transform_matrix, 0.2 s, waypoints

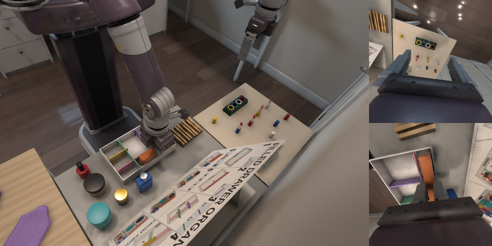R 511 -87 56, 0 0 -100, 100 1 0, 19. L 485 340 248, 0 1 -100, -13 99 0, 94. Base. Camera 777 -300 645, -39 48 -79, 67 74 12
right matrix: -0.013 1.000 0.000 0.511 1.000 0.013 0.000 -0.087 0.000 0.000 -1.000 0.056; gripper: 0.019
left matrix: -0.992 -0.130 0.004 0.485 -0.130 0.992 0.005 0.340 -0.004 0.005 -1.000 0.248; gripper: 0.094
base: 0.000 0.000 0.000

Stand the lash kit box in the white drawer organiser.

right matrix: -0.011 1.000 0.001 0.511 1.000 0.011 -0.004 -0.088 -0.004 0.001 -1.000 0.055; gripper: 0.000
left matrix: -0.992 -0.130 0.003 0.485 -0.130 0.992 0.005 0.340 -0.004 0.004 -1.000 0.247
